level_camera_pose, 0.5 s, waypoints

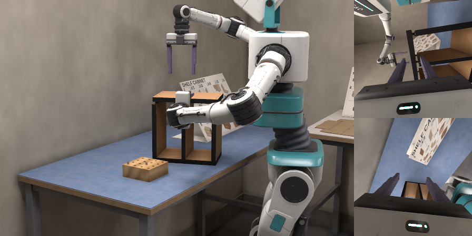R 21 279 2313, 0 100 0, 97 0 -22, 94. L 50 353 1943, 20 0 98, 0 100 0, 50. Base. Camera 605, 0 21 98, 100 0 0
R505570828500600500597500478094 L513588736520500598500600500050 B500500500

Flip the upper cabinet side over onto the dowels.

L519588764523500597500600500050
